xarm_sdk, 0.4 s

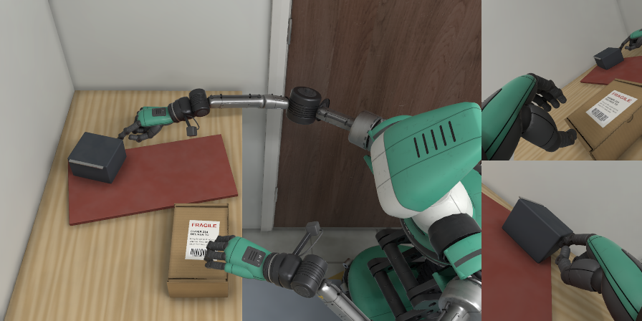R 864 -463 862, 50 -6 -86, 85 -13 51, 0, tips 32 78 95, 31 106 122, 5 40 64, -10 37 58, -22 37 55. L 734 78 1006, 29 -44 -85, -71 50 -50, 45, tips 15 -17 124, 21 -77 125, 4 -76 126, -13 -77 122, -28 -80 109. Base. Camera 885 689 2024, -19 -64 -75, -96 28 0
right.set_servo_cartesian([864.1, -462.6, 861.7, 149.7, -0.7, 81.5])
right.set_gripper_position(0)
right.move_thumb(32.3, 78.0, 94.9)
right.move_index(31.4, 106.3, 122.4)
right.move_middle(5.3, 40.1, 64.3)
right.move_ring(-9.6, 37.4, 58.5)
right.move_little(-21.6, 37.1, 54.6)
left.set_servo_cartesian([734.4, 77.6, 1006.0, -149.6, -9.8, -130.8])
left.set_gripper_position(397)
left.move_thumb(15.1, -16.6, 124.4)
left.move_index(20.9, -76.7, 125.5)
left.move_middle(4.4, -76.1, 125.7)
left.move_ring(-12.7, -77.4, 121.7)
left.move_little(-27.9, -79.6, 109.5)
base.move(0.0, 0.0, 0.0)

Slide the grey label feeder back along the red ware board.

right.set_servo_cartesian([867.3, -456.4, 859.7, 150.3, -0.2, 82.5])
right.move_thumb(32.2, 77.9, 94.9)
right.move_index(39.3, 112.6, 119.4)
right.move_middle(5.3, 40.1, 64.2)
right.move_ring(-9.4, 37.5, 59.0)
right.move_little(-21.3, 37.2, 54.5)
left.set_servo_cartesian([735.6, 78.3, 1005.3, -149.6, -9.9, -130.8])
left.set_gripper_position(396)
left.move_thumb(15.0, -16.8, 124.4)
left.move_index(20.9, -76.9, 125.4)
left.move_middle(4.5, -76.3, 125.8)
left.move_ring(-12.6, -77.6, 121.7)
left.move_little(-28.0, -79.8, 109.4)
base.move(-0.2, -0.1, 0.0)
